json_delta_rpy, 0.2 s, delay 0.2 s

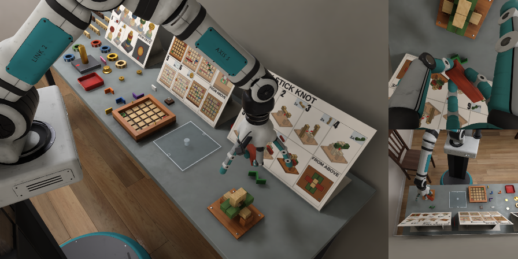R 616 -177 190, 6 -9 -99, 37 93 -7, 31, tips 0 -13 145, 96 -31 142, 17 22 146, -18 23 146, -89 -29 145. Base. Camera 210 -630 862, 31 66 -69, 91 -42 0

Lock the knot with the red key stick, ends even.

{"arm": {"position": {"x": -8.5, "y": -40.1, "z": -10.4}, "rotation": {"roll": -0.6, "pitch": 1.2, "yaw": 9.1}, "grip": 0.10}}
